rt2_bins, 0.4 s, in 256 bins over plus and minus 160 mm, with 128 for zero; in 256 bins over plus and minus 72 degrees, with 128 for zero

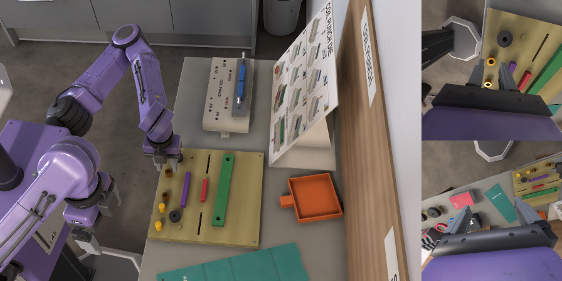R 346 -101 354, 0 1 -100, 1 100 1, 94. L 335 231 50, 0 0 -100, 99 12 0, 34. Base. Camera 677 -423 1148, -18 56 -81, 97 23 -6

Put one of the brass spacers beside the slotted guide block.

0 128 128 128 128 128 128 0 128 128 109 128 128 128 163 128 128 128
